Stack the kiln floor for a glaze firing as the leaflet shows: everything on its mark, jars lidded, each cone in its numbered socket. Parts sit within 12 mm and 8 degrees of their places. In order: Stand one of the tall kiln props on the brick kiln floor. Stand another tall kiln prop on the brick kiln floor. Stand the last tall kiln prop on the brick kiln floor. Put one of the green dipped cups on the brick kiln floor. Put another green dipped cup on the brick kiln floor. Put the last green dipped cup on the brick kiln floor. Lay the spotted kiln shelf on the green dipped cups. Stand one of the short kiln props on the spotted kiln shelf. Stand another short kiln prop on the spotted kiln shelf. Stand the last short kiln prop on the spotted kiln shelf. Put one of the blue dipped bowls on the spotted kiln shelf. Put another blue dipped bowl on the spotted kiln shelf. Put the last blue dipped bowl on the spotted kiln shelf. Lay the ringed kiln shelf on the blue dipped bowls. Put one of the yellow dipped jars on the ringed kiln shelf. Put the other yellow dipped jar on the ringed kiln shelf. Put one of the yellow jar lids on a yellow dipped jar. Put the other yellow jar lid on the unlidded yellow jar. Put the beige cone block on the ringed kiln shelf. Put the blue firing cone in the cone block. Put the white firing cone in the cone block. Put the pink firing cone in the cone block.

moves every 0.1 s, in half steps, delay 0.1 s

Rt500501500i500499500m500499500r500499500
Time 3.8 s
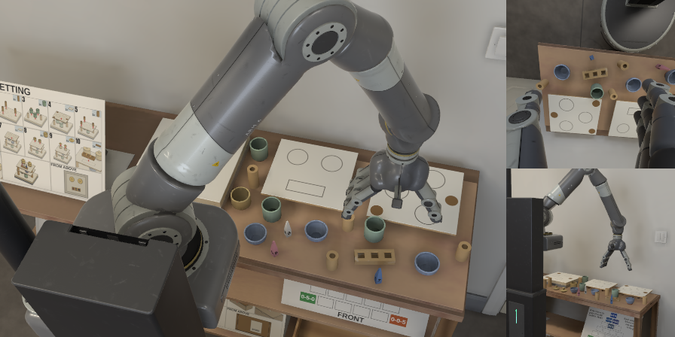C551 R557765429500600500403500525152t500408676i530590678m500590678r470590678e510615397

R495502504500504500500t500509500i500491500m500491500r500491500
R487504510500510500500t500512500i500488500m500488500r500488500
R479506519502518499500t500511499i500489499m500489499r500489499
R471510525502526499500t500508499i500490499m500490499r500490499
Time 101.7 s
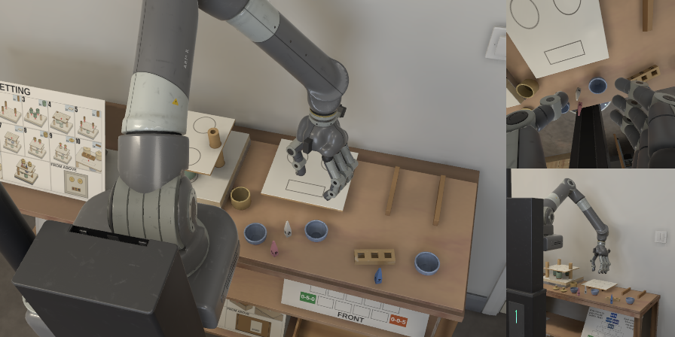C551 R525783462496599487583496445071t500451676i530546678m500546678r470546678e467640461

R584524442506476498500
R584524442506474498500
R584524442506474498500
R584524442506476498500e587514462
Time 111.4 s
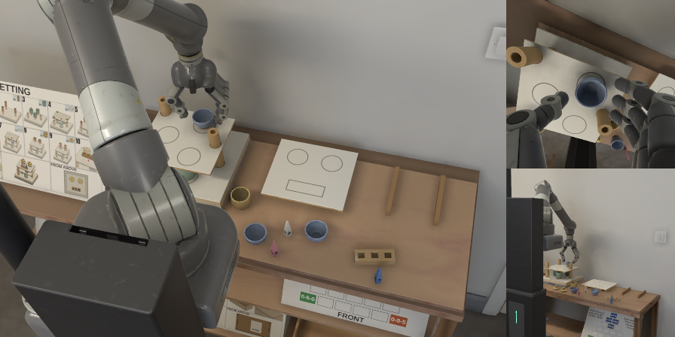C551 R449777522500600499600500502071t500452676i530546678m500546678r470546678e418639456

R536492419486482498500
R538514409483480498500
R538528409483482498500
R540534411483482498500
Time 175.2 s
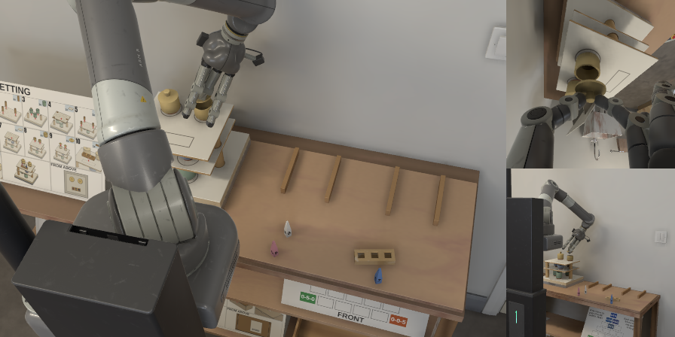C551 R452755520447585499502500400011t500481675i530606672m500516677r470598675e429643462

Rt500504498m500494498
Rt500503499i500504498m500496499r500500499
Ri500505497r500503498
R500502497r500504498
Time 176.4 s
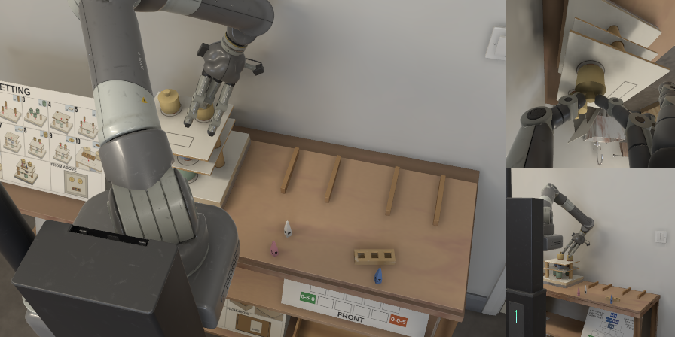C551 R451763520448586499501500400013t500480676i530611668m500516677r470602673e428648464

Rt500498500m500502500
Rt500496500m500504500
Rt500495500m500505500
Rt500493500i500506496m500507500r500510494
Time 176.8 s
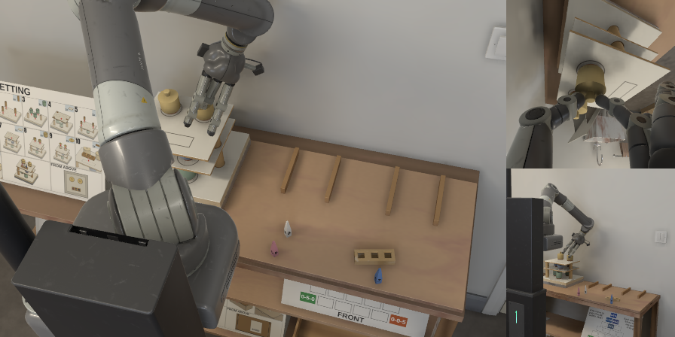C551 R451764520448586499501500400019t500478675i530609669m500520677r470601673e428648464

Rt500493500i500510492r500514492
Rt500496500i500508494r500519488
Rt500499500i500508493m500501501r500514490
R502498499t500496500i500507494m500506501r500510492
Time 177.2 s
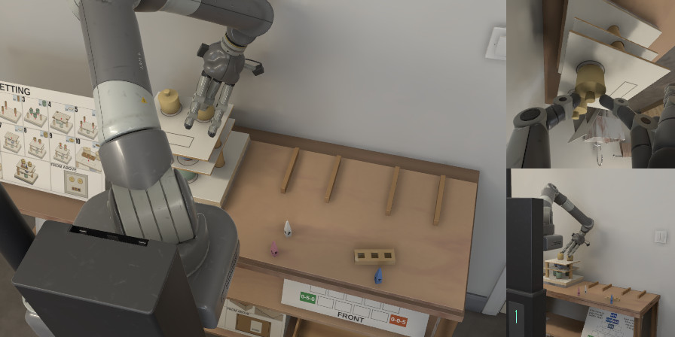C551 R451764520448586499501500400029t500472676i530619662m500525677r470619662e428648464

R502482499t500487500m500514500
R503462498t500479500m500521500
R511446489500494497500t500474500i500505496m500526500r500502499
R527444476499488496500t500472500i500505496m500528500
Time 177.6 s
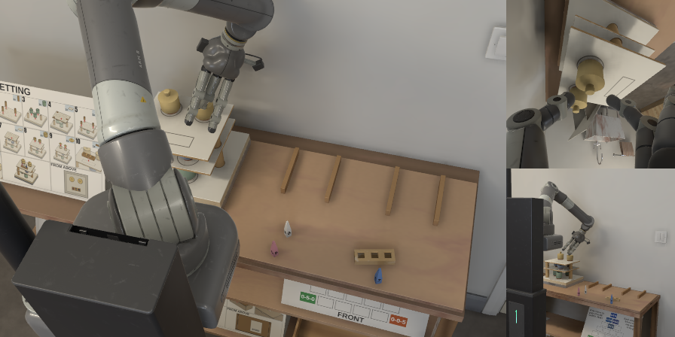C551 R452756519449586499503500400066t500455676i530622660m500544678r470624657e428643462

R549468459501478494500t500476500i500503497m500523500
R568496444501470494500
R576518438499468493500i500501499e533500507
R576530438501466492500i500503497e529508511
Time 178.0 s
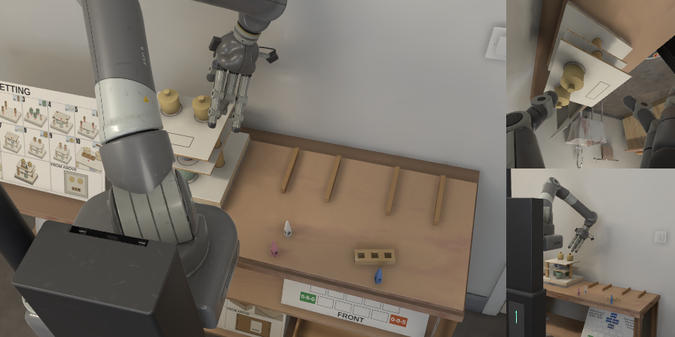C551 R466754507455589490522500403110t500432676i530622659m500566678r470625657e435638461

R573538438501468492500
R570540438501468492500
R570542438503468490500
R572542439504470492500
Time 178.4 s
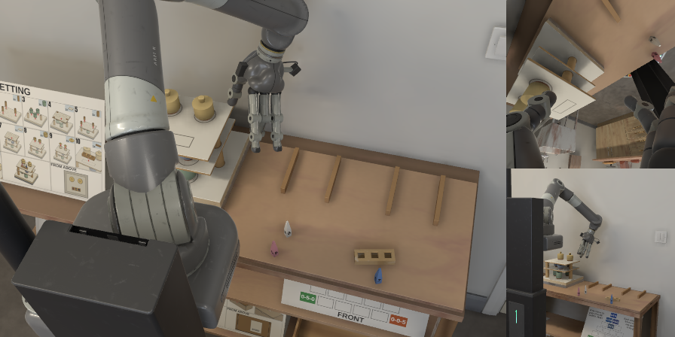C551 R482763494464591482546501411112t500431676i530622659m500567678r470625657e441640463

R570542438504470492500
R572540439504468492500
R572540439504468492500
R570540438504470492500
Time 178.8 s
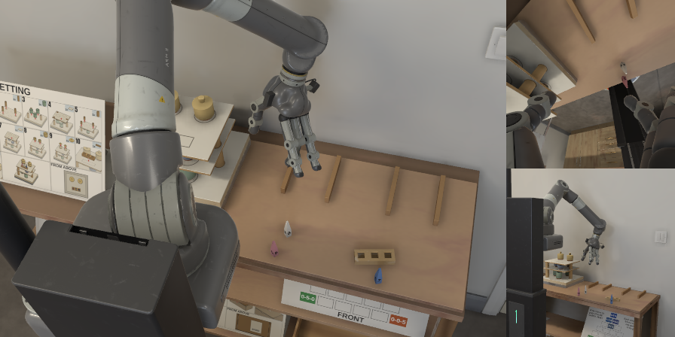C551 R499772480473594477566501425112t500431676i530622659m500567678r470625657e449643465

R569540439507470492500
R570540438507470492500e532514505
R570540438507470492500
R570540438507470492500
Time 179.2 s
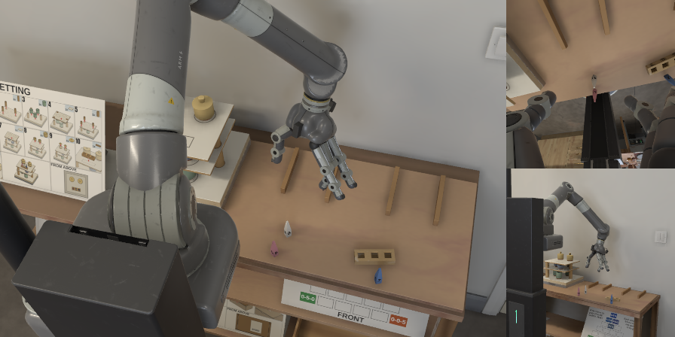C551 R515782466483596477582501443112t500431676i530622659m500567678r470625657e458646466

R570540438508470494500
R570540438506470495500
R572540439508470494500
R572542436508468494500
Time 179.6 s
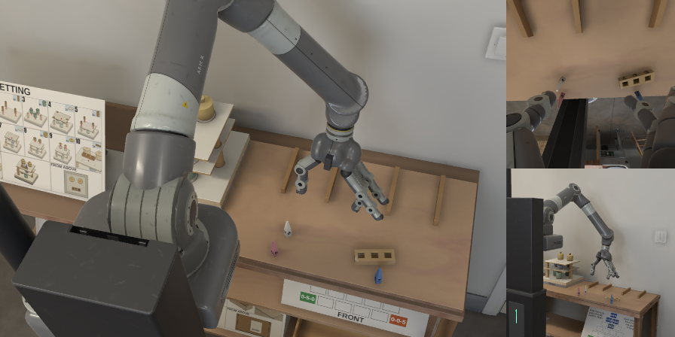C551 R531791453491597479593501464112t500431676i530622659m500567678r470625657e473648464

R572542436508470497500
R569542439508472497500
R563538444508474497500
R553534454508476497500
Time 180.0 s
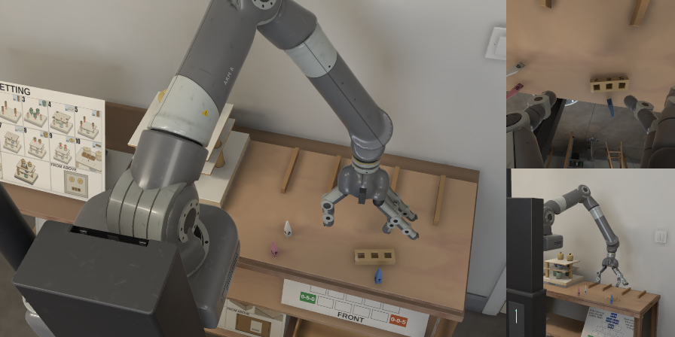C551 R546800439497598483599501486112t500431676i530622659m500567678r470625657e492651458

R541530465506482498500
R529526475504488499500
R513516487
hold
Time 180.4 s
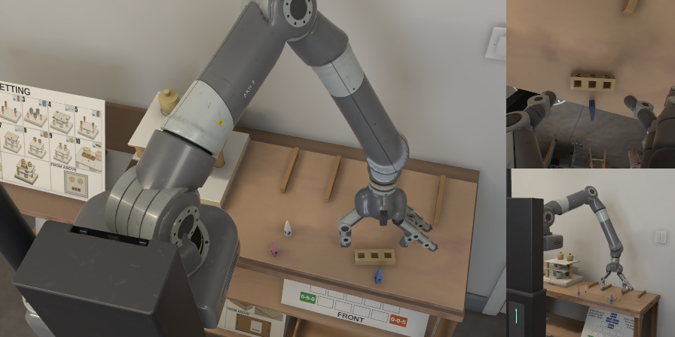C551 R553806434499599486600501497112t500431676i530622659m500567678r470625657e503653453

hold
hold
R500520500
R500542500
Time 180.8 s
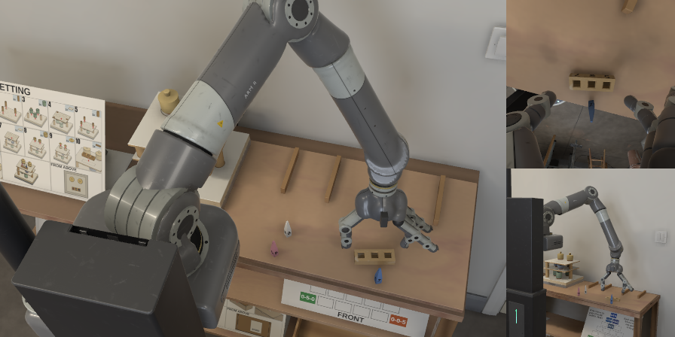C551 R553808434499599486600501496112t500431676i530622659m500567678r470625657e503654453

R500550500
R500548500
R500538500
R500526500
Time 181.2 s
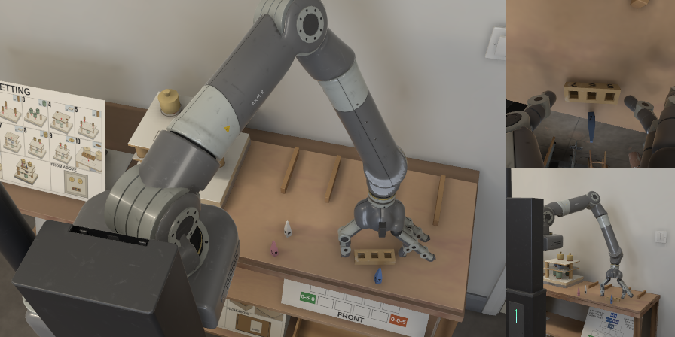C551 R553818434499599486600501496112t500431676i530622659m500567678r470625657e507663453

R500514500
R500504500
hold
Rt500506500i500502498m500496500
Rt500514500m500489500
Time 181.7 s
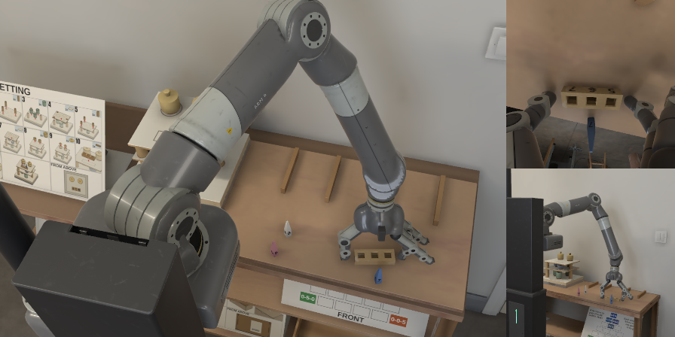C551 R553820434499599486600500496112t500431676i530622659m500567678r470625657e508664453

R500500500t500513500m500489500
Rt500508500i500503497m500490500
Rt500494500m500499500
Rt500498500i500502498m500491500r500498501
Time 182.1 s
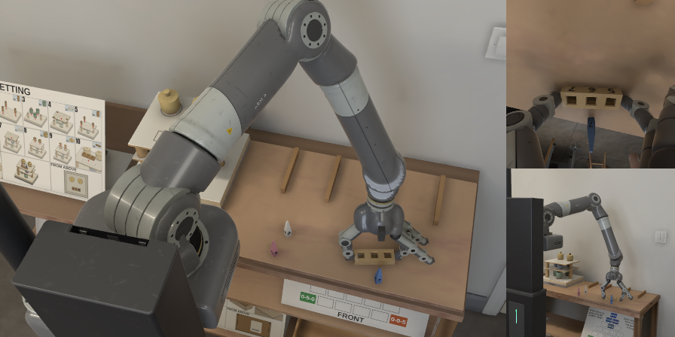C551 R553820434499599486600500496093t500442676i530621660m500558678r470625657e508664453

Rt500505500i500498501m500482499r500495505
Rt500512500i500494504m500477498r500493506
R500496500i500493505m500481498r500492506
R500482500t500519499i500495503m500476497r500492506
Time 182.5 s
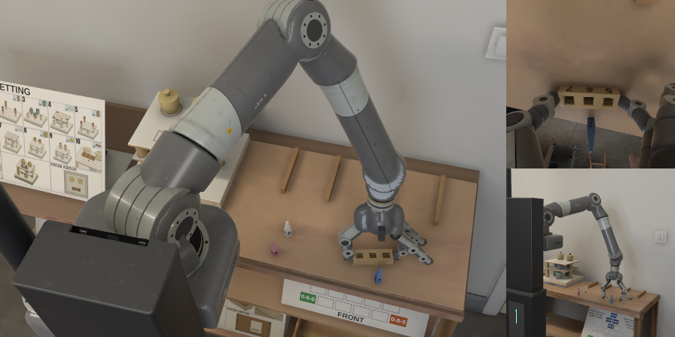C551 R553820434499599486600500496091t500439676i530613667m500553678r470619662e508664453

R497464502500498500500i500498501r500492506
R486444508500490500500i500501499m500476497r500492505e468452505
R471434515500482500500i500503498r500492505
R457436523500474500500m500475497r500492505
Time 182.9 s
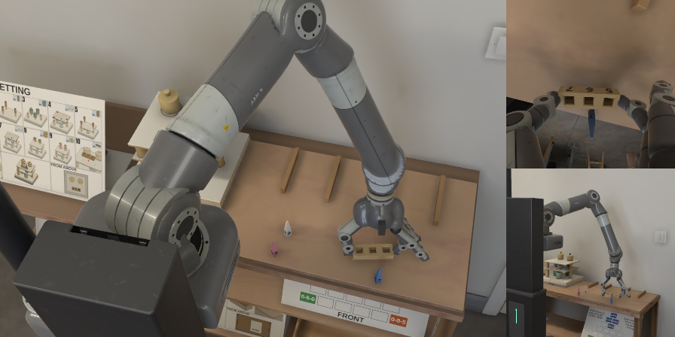C551 R551810435500599486600500501090t500440676i530604673m500553678r470609669e502653453

R448444528500466500500r500492505
R447454529500462500500r500492504
R445462530498462501500
R445468530498464501500
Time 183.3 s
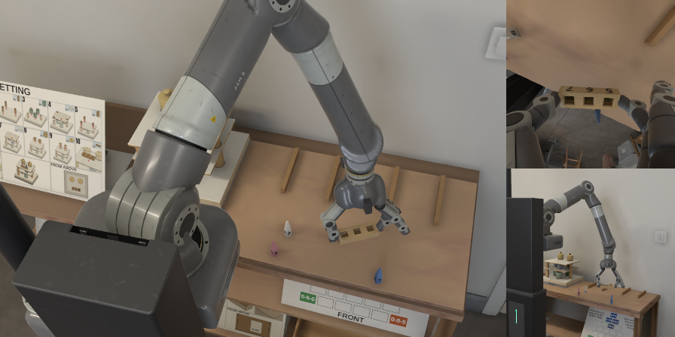C551 R540799441504599487596499527090t500440676i530605672m500553678r470599674e491640452

R445470530498464501500i500503498r500496502
R447474529498464501500
R445476530500464500500
R445476530500464500500
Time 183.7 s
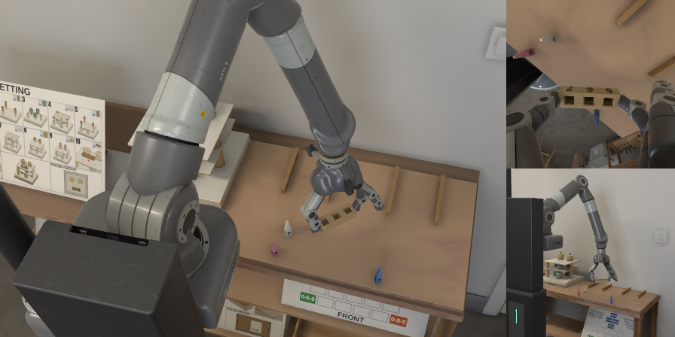C551 R528792448508599488585500553090t500440676i530605673m500553678r470595676e481632451

R445476530498464501500
R444476529498464501500
R445476530500464500500
R447476529500464500500
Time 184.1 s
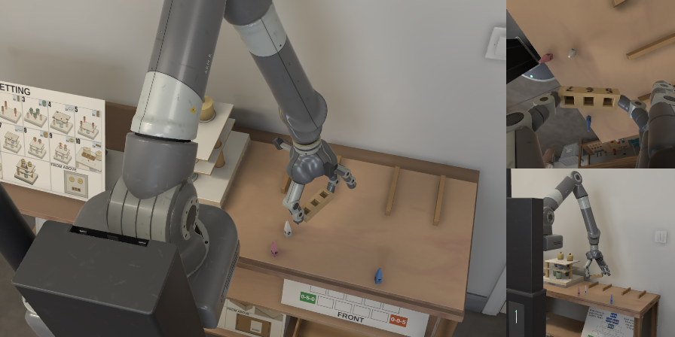C551 R515787454511599491566500575090t500440676i530605672m500553678r470595677e471626450

R445476527498464501500
R445476530500464500500
R445476530500462500500
R447476529500462500500
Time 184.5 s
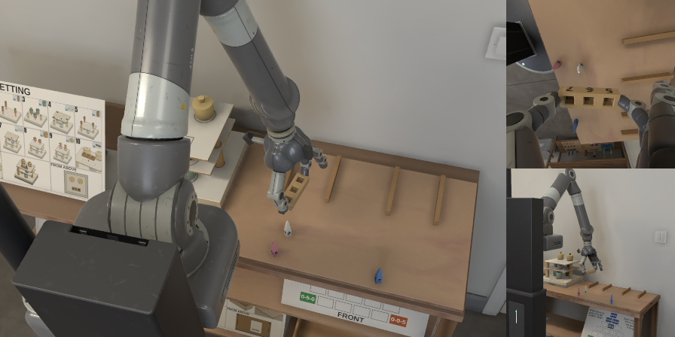C551 R503782461513599494542500591090t500440676i530605672m500553678r470595677e460621447

R447476529500464500500
R447478529498464501500
R448476531498464501500
R448476531500464500500
